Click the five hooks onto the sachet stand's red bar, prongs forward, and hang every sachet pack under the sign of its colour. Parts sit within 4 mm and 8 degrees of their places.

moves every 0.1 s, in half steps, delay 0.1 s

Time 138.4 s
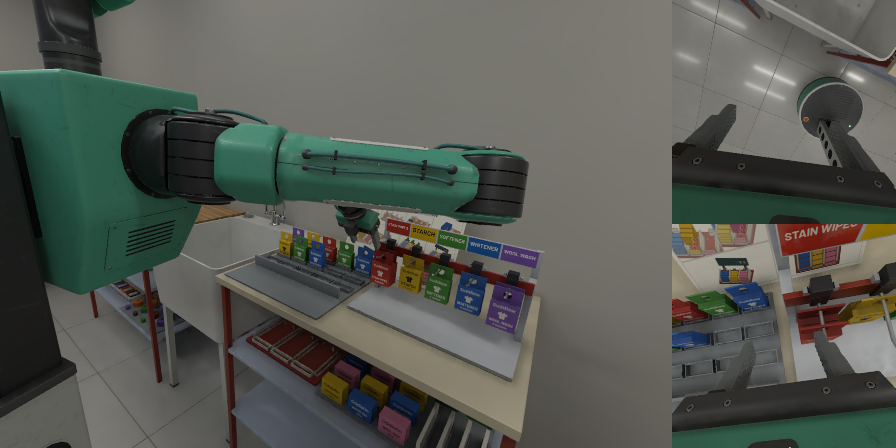C516 R530577467534582546580500440070e559516360 L318530514500600500592500461110e253510456

R413512568
R411520567500498500500e480518625
R411522567e472516623
R414524566
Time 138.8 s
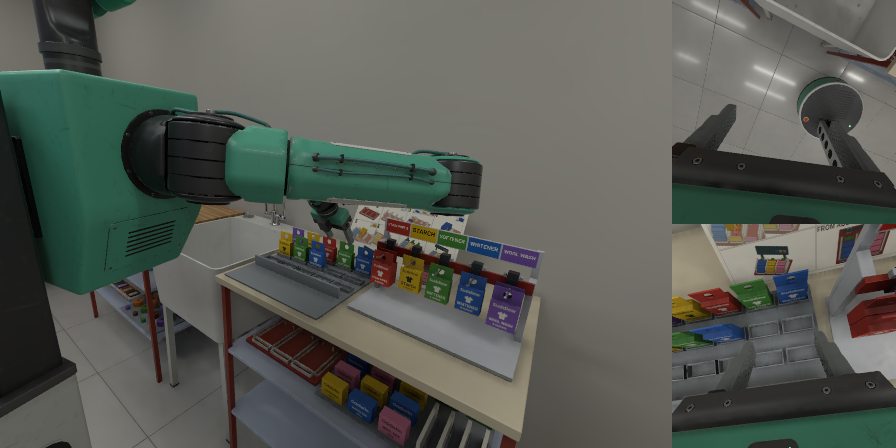C516 R512581482534582546581500441070e557519386 L318530514500600500592500461110e253510456

R415526564
R421532565
R429534567e448524597
R450532557e455520574
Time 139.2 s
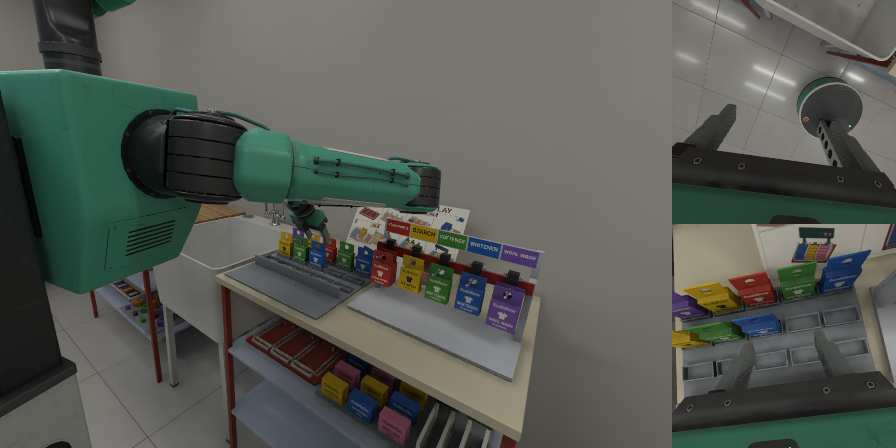C516 R495587496534582546581500441070e548525410 L318530514500600500592500461110e253510456

R472522542
R488514519
hold
hold
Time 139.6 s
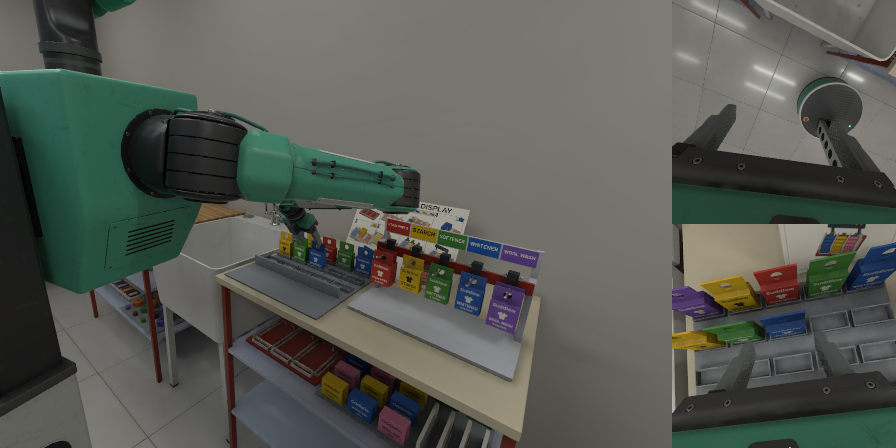C516 R489592504534582546581500441070e541528421 L318530515500600500592500461110e253510456

hold
hold
hold
R504498497
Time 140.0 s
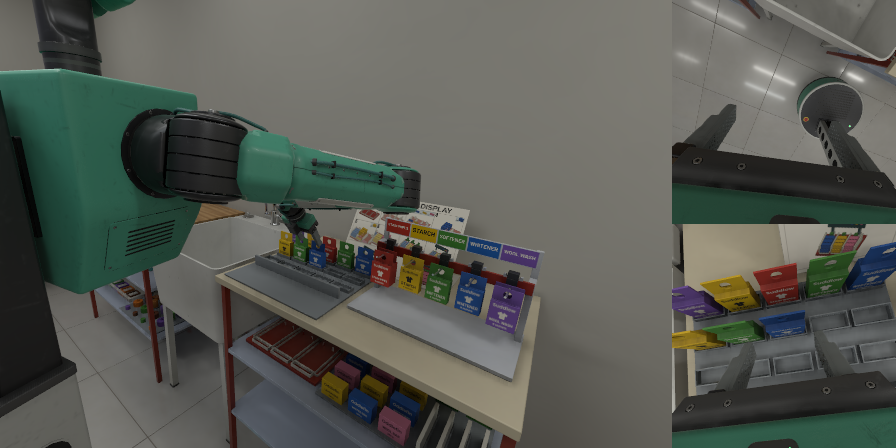C516 R489592504534582546581500441070e541528421 L318530514500600500592500461110e253510456

hold
hold
hold
hold
R508514506
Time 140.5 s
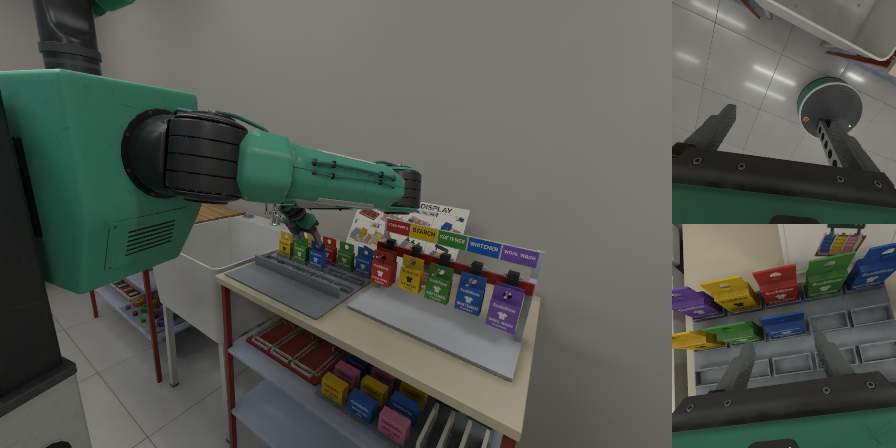C516 R489592504534582546581500441070e541528420 L318530514500600500592500461110e253510456

R513528514
R518538518
R517538520
R518538518
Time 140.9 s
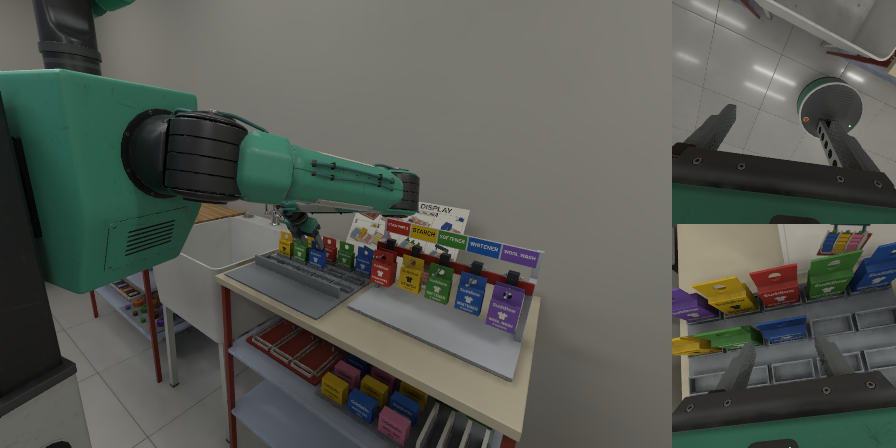C516 R491597507534582546581500441070e540531421 L318530514500600500592500461110e253510456

R516532517
R515528515
R510524512e494504508
R506514505e494502508
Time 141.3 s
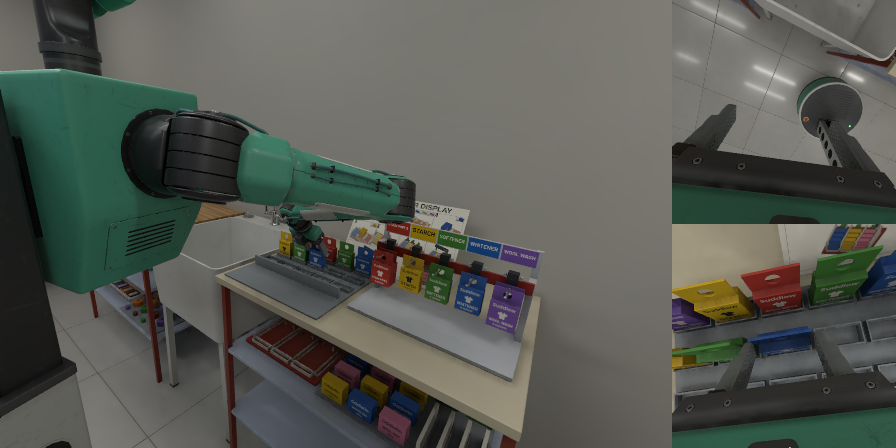C516 R495604511534582546581500441070e539534421 L318530514500600500592500461110e253510456

hold
hold
R502496496500500500497
R502498496500500500496
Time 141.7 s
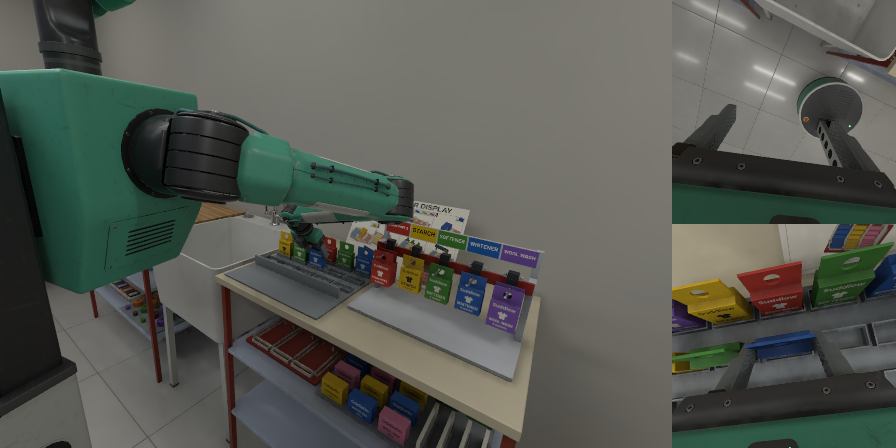C516 R495606512534582546581500441070e538534422 L318530515500600500592500461110e253510456

R501498498
R501498498500500500497
R501498498
R501498498500500500497
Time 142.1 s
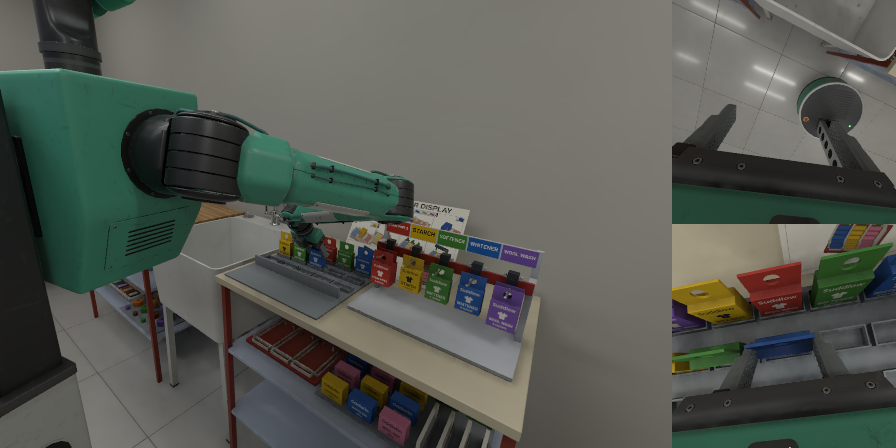C516 R495606512534582546581500441063e538534422 L318530514500600500592500461110e253510456

hold
hold
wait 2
R500478496
R502456492
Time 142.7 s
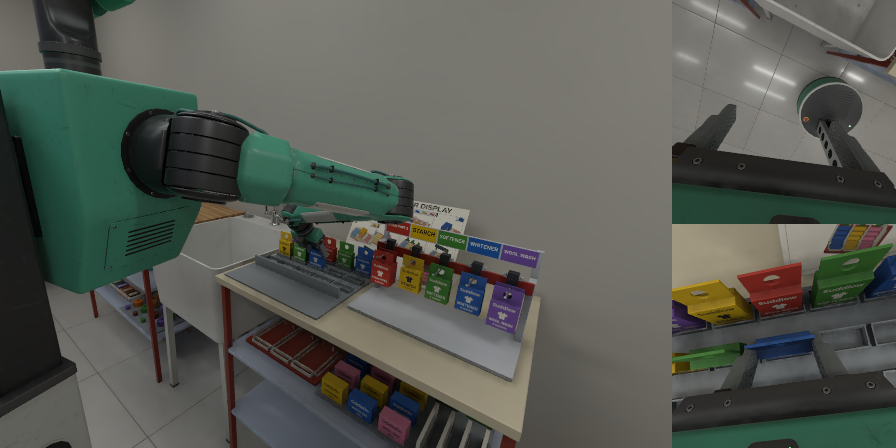C516 R495606512534582546581500441062e538534422 L318530514500600500592500461110e253510456

R506432483
R512422468
R520436443e533464458
R532466417e543472434
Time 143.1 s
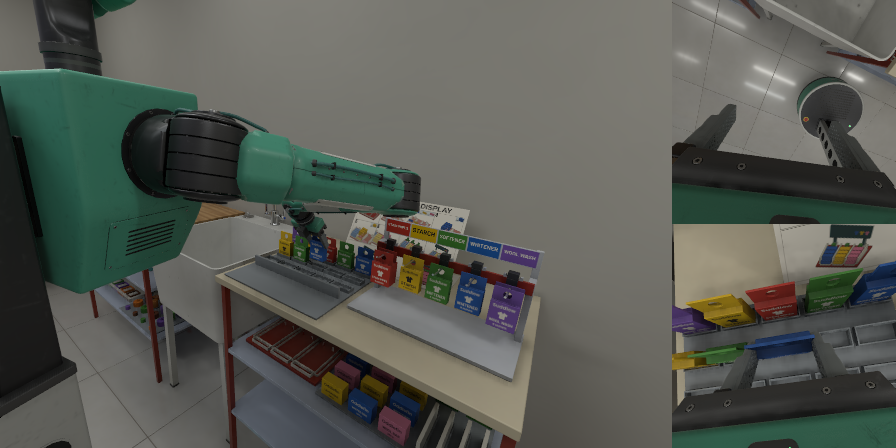C516 R496594509534582546581500441062e542529419 L318530515500600500592500461110e253510456

R539488399
R541496391500502500500
R540500388
R542500389
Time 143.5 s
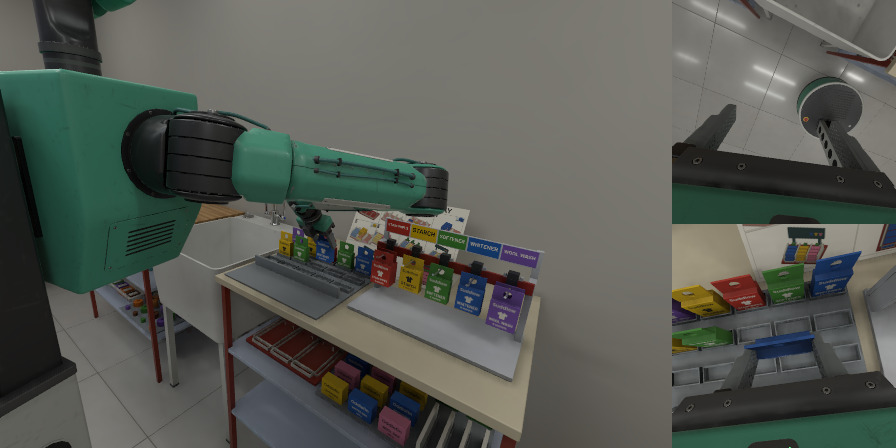C516 R503589490534582546580500441062e551525402 L318530514500600500592500461110e253510456

R545500391e529486387
R548500394e523484381
R560500401e517478371
R572500409e507480364
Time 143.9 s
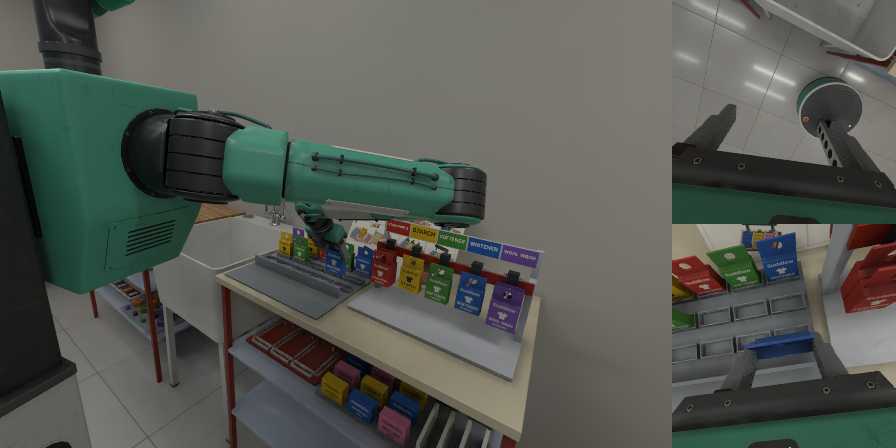C516 R513589467534582546580500440062e558523378 L318530514500600500592500461110e253510456

R585498418e497476361
R589500424e487472372
R595500430500502500500
R596498432
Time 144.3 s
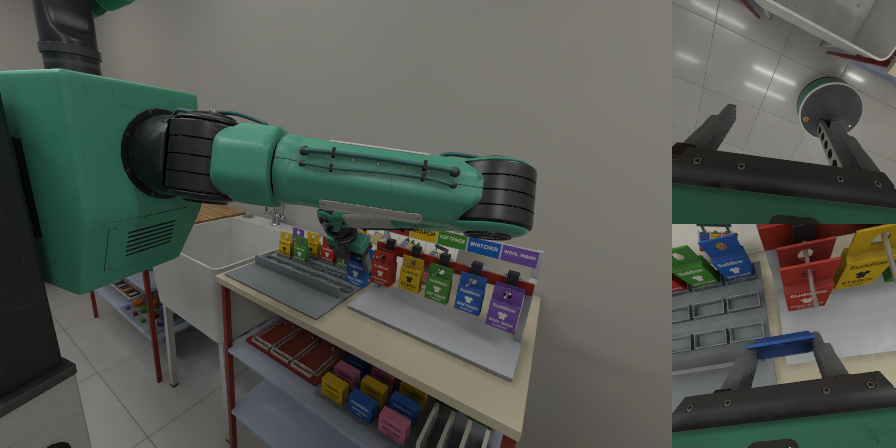C516 R529590450534582546580500440062e558518350 L318530514500600500592500461110e253510456

R596498432
R596500432
R596500432
R596498432
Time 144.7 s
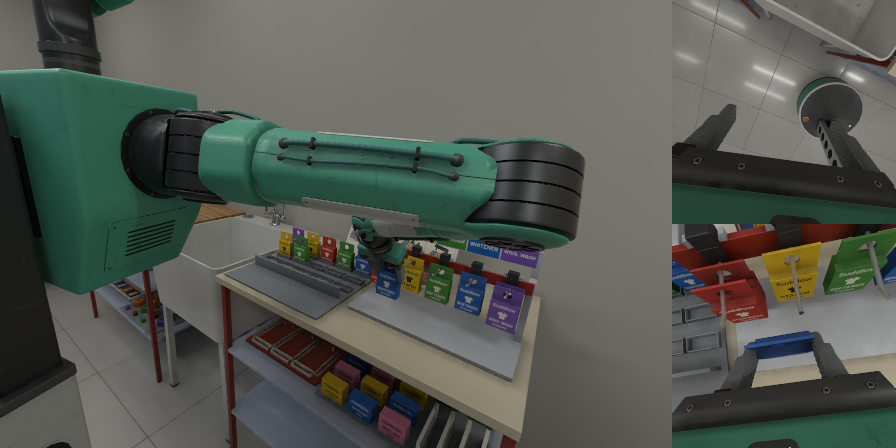C516 R549590436534582546580500440062e551513327 L318530514500600500592500461110e253510457

R594498432e463486432
R593498433e466490444
R593498433
R589498436500502500500
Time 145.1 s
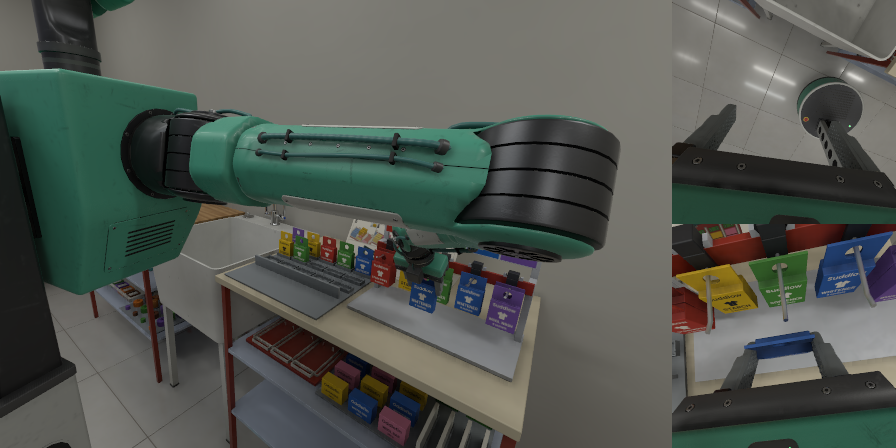C516 R569590422534582546580500440062e543509312 L318530514500600500592500461110e253510457

R572498447
R550498465
R525498482501500498500
hold
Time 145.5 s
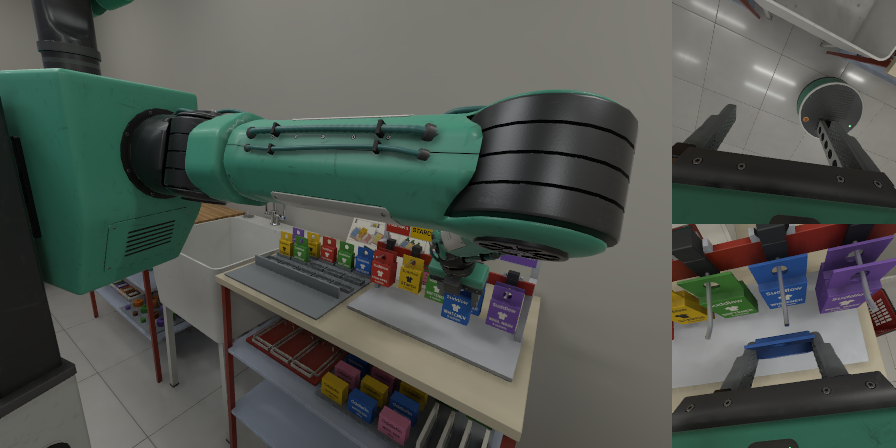C516 R585590412535582545580500439062e540506306 L318530514500600500592500461110e253510457

hold
hold
hold
hold
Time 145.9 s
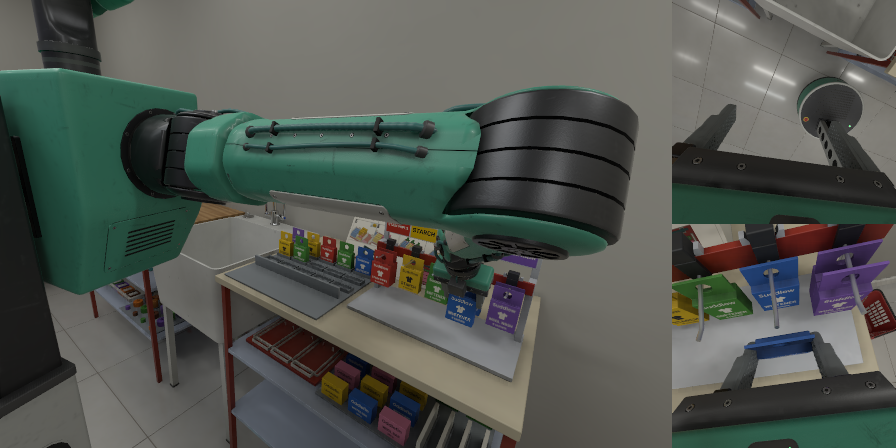C516 R586590411535582545580500439062e539506306 L318530514500600500592500461110e253510457

R496498498
R496498500
hold
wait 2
R507498508
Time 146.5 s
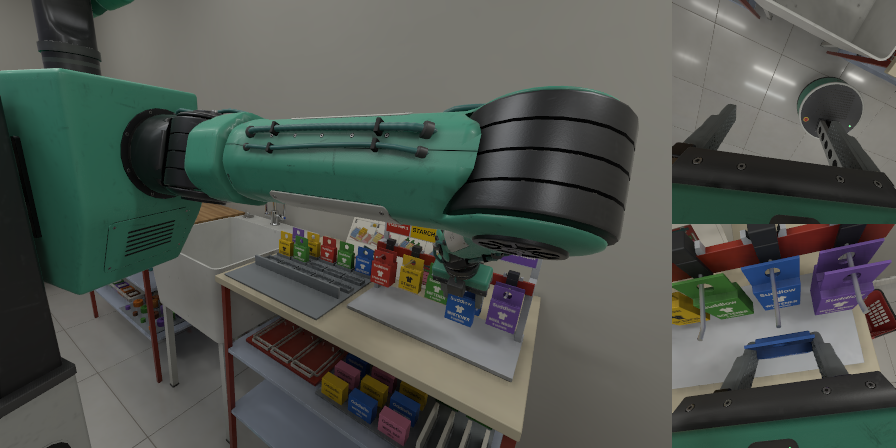C516 R585590411535582545579500439062e539506306 L318530514500600500592500461110e253510457

R517496520501500503500
R524500528
R525504531
R525504533
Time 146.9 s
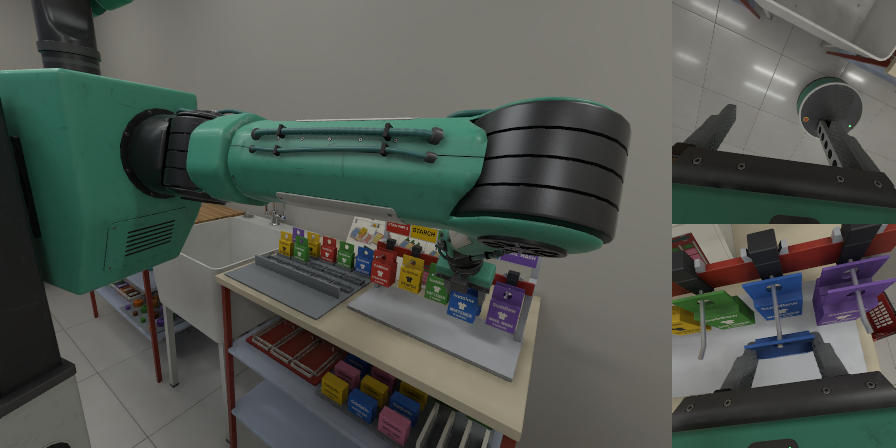C516 R589590416534582546580501439062e542507310 L318530514500600500592500461110e253510457

R525502533
R522506527
R514508516
R506506505
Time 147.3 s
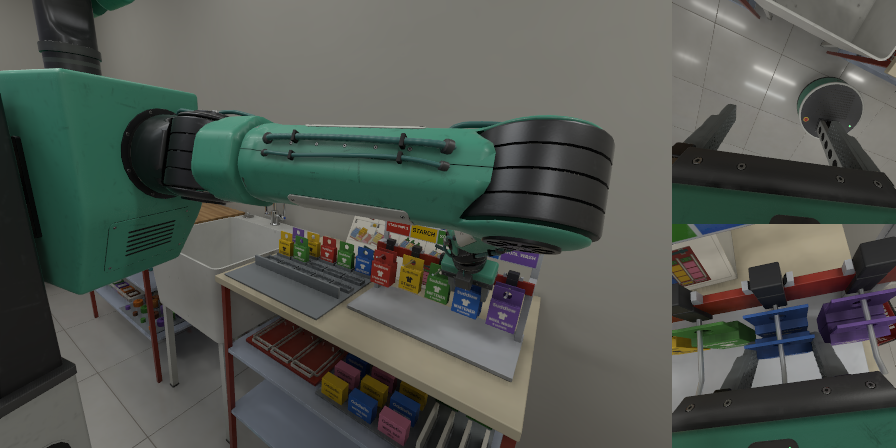C516 R594592422534582546580501439062e546509317 L318530514500600500592500461110e253510457

R500500500501500498500
R498498499
hold
R498498499500500500505
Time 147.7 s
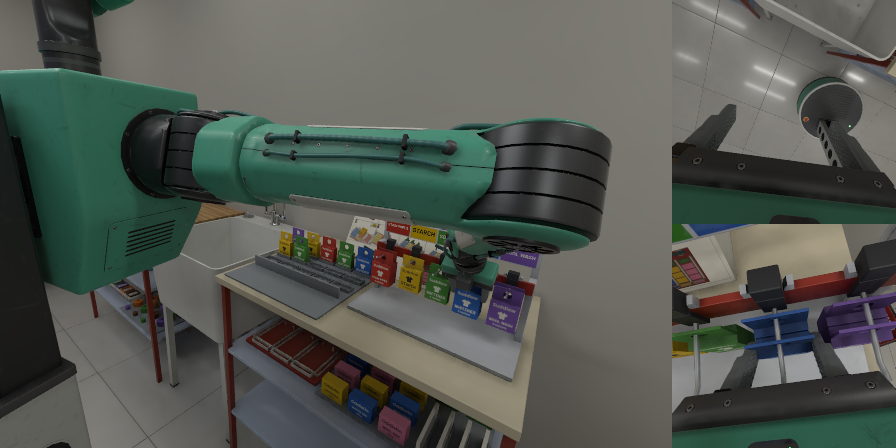C516 R595592423535582546579500439062e547510318 L318530514500600500592500461110e253510457

hold
hold
hold
R497494496
R490480488
